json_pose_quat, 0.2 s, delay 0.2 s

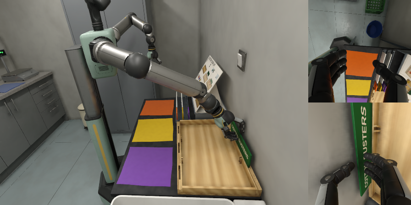R 669 -582 121, 61 -18 -78, -75 20 -63, 22, tips 0 -21 143, 23 19 146, 0 19 146, -23 19 146. L 401 233 271, 0 0 -100, 96 -27 0, 65, tips 0 42 145, 23 -40 147, 0 -40 147, -23 -40 147. Base. Camera 217 -1206 682, 9 89 -45, 98 -16 -11
{"right": {"position": [0.669, -0.582, 0.121], "rotation": [0.199, -0.570, 0.750, -0.269], "gripper": 0.022, "thumb": [0.000, -0.021, 0.143], "index": [0.023, 0.019, 0.146], "middle": [0.000, 0.019, 0.146], "ring": [-0.023, 0.019, 0.146]}, "left": {"position": [0.401, 0.233, 0.271], "rotation": [0.000, -0.796, -0.606, -0.003], "gripper": 0.065, "thumb": [0.000, 0.042, 0.145], "index": [0.023, -0.040, 0.147], "middle": [0.000, -0.040, 0.147], "ring": [-0.023, -0.040, 0.147]}, "base": [0.000, 0.000, 0.000]}

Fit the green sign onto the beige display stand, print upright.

{"right": {"position": [0.645, -0.563, 0.161], "rotation": [0.199, -0.571, 0.750, -0.269], "gripper": 0.027, "thumb": [0.000, -0.025, 0.146]}, "left": {"rotation": [-0.001, -0.796, -0.606, -0.003], "gripper": 0.064}}
